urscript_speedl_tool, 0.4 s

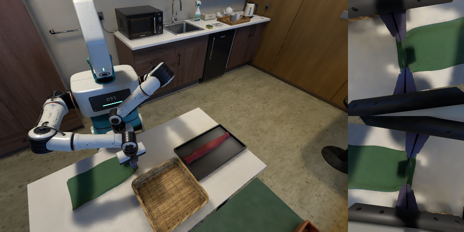R -193 823 474, -8 99 12, 84 0 54, 2. L -255 822 571, 3 100 -5, -84 0 -54, 2. Base. Camera 1651, 2 69 73, 100 -3 0

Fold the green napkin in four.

speedl(in_tool([-0.007, 0.005, 0.048, 0.08, 0.01, 0.00]), a=5) # right
rq_move(254) # right
speedl(in_tool([0.001, -0.004, 0.049, -0.09, -0.09, -0.03]), a=5) # left
rq_move(253) # left
set_base([0.000, 0.000, 0.000])
